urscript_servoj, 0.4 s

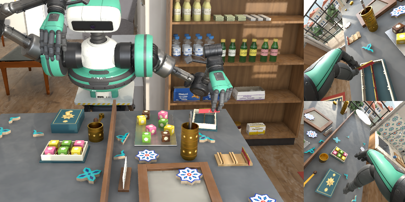R joints 152 42 -85 112 -78 98 -109, 423 -80 299, 0 0 -100, 100 0 0, 96, tips 15 -12 123, 21 106 124, 4 106 125, -13 107 122, -28 104 102. L joints -1 55 55 125 64 -99 13, 405 481 82, 1 0 -100, -98 -20 -1, 0, tips 14 -39 124, 24 -51 126, 6 -53 125, -10 -42 56, -22 -42 51. Torso joints 141. Base. Camera 1572 256 602, -92 -1 -39, -1 100 0
servoj([2.6613, 0.7257, -1.4805, 1.9474, -1.3677, 1.7134, -1.8990]) # right
rq_move(0) # right
set_thumb([0.015, -0.012, 0.123]) # right
set_index([0.021, 0.106, 0.124]) # right
set_middle([0.004, 0.106, 0.125]) # right
set_ring([-0.013, 0.107, 0.122]) # right
set_little([-0.028, 0.104, 0.102]) # right
servoj([-0.0261, 0.9538, 0.9634, 2.1833, 1.1241, -1.7193, 0.2258]) # left
rq_move(255) # left
set_thumb([0.014, -0.039, 0.124]) # left
set_index([0.024, -0.051, 0.126]) # left
set_middle([0.006, -0.053, 0.125]) # left
set_ring([-0.010, -0.042, 0.056]) # left
set_little([-0.022, -0.042, 0.051]) # left
set_torso([0.141])
set_base([0.000, 0.000, 0.0000])

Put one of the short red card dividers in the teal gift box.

servoj([2.6554, 0.7265, -1.4848, 1.9507, -1.3720, 1.7087, -1.8981]) # right
servoj([-0.1265, 0.8286, 1.1482, 2.1882, 1.3713, -1.7776, -0.1744]) # left
set_thumb([0.016, -0.050, 0.120]) # left
set_index([0.023, -0.046, 0.124]) # left
set_middle([0.006, -0.048, 0.123]) # left
set_ring([-0.010, -0.042, 0.057]) # left
set_little([-0.021, -0.041, 0.052]) # left
set_torso([0.143])
set_base([0.000, 0.000, 0.0003])
